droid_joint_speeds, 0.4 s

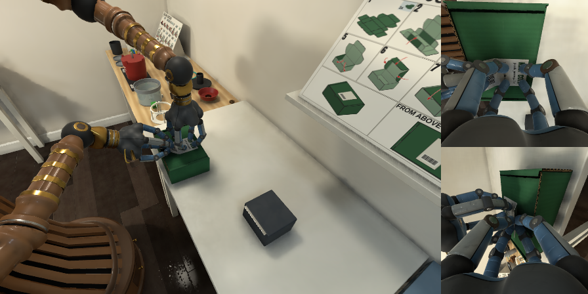R joints 73 24 -135 109 -41 -71 -59, 580 -8 100, 87 -1 -50, -34 71 -61, 3, tips 0 -10 179, 11 1 180, 0 12 179, -11 0 180. L joints 21 66 -103 84 66 -76 -66, 656 -9 95, 1 0 -100, 71 71 0, 37, tips 0 28 178, 30 -1 179, 0 -29 178, -28 -1 178. Torso joints 512. Base. Camera 473 -594 651, 36 62 -70, 88 -47 3

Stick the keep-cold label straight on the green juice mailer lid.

[0.00, 0.00, 0.01, -0.01, 0.00, 0.01, 0.01, 1.00, 0.000, 0.000, 0.000, 0.000, 0.000, 0.000, 0.000, 0.000, 0.000, 0.003, 0.000, -0.003, 0.00, 0.00, 0.00, 0.00, 0.00, 0.00, 0.00, 0.78, 0.000, 0.006, 0.001, -0.002, 0.002, 0.000, 0.000, -0.003, 0.000, -0.002, 0.000, 0.002, -0.001, 0.000, 0.000, 0.000]
